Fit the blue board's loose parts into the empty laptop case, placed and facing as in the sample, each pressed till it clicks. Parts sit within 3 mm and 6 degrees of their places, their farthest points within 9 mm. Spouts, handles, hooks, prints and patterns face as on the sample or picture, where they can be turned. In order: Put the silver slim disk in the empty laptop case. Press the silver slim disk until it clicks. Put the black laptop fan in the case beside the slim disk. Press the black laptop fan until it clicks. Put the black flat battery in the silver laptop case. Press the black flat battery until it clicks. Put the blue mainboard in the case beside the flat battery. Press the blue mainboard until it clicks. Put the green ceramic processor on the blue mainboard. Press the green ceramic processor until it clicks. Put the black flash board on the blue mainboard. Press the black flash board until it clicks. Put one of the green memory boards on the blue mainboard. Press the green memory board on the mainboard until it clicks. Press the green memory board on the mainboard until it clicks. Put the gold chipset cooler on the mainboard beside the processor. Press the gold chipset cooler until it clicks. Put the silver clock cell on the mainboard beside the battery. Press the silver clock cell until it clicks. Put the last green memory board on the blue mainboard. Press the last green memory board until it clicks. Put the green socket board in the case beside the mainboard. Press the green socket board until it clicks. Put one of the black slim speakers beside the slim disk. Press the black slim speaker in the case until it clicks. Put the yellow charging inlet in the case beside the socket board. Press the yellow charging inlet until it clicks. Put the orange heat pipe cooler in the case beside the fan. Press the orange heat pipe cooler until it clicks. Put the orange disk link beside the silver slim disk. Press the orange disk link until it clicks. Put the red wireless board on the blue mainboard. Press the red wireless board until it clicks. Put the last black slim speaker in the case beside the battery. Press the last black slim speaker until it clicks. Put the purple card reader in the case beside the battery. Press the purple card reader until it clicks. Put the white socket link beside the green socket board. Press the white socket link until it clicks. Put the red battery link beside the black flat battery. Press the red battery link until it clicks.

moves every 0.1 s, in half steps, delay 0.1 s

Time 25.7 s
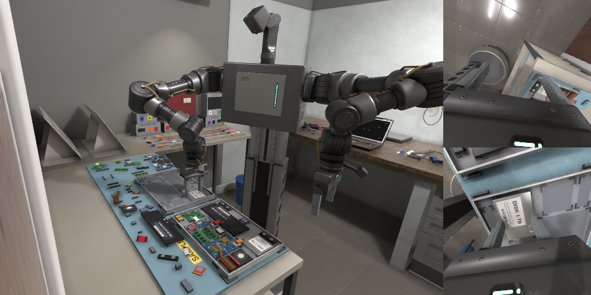C518 R478634493500600500420500439054e426536502 L587605426500600500433500426110e640507420

R500526500
R500530500
hold
hold
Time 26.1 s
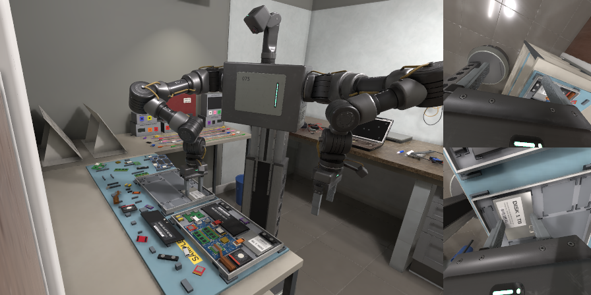C518 R478635493500600500421500439053e425537502 L588605426500600500433500426110e640507420

R500518500
R500506500
R500498500
R498488499500502500511
R491472496500508500500
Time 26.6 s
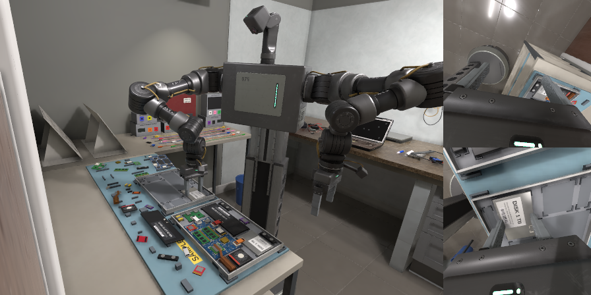C518 R478635493500600500421500439054e426537502 L587605426500600500433500426110e640507420

R478462489498518499500
R450474475496544499500
R418488458495570496500
R389498445494592493500e435486582
